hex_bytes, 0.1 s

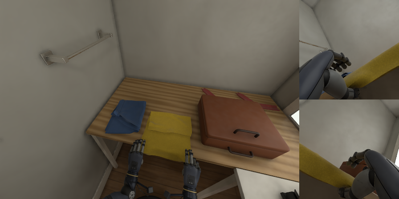R 207 663 240, 21 36 91, 8 -93 36, 58, tips 15 11 124, 23 83 125, 6 85 125, -10 40 66, -22 40 59. L -40 665 297, 21 36 91, -8 93 -35, 59, tips 15 -11 124, 21 -86 126, 4 -86 125, -13 -84 122, -27 -84 110. Base. Head 6 43. Camera 1464, 0 68 73, 100 0 0

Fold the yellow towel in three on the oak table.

7FF8017DE8008008007E58028458008008008008008008008008008008008008007FF7FC7DE8008008007A97F387380D8007E8800800810800800800800800800800800800800800800
